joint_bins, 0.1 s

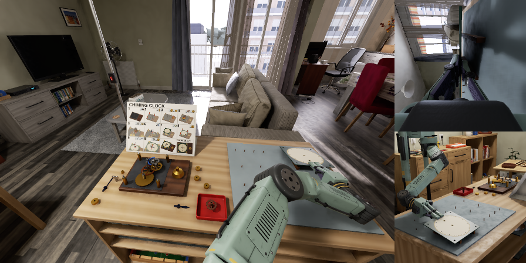R joints 45 89 118 62 -23 -84 -24, 648 -667 64, 95 -26 -19, -18 5 -98, 4. Torso joints 588. Base. Camera 244 -15 607, 82 -13 -56, -16 -99 0

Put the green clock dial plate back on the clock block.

127 130 126 130 127 127 130 0 128 128 128 128
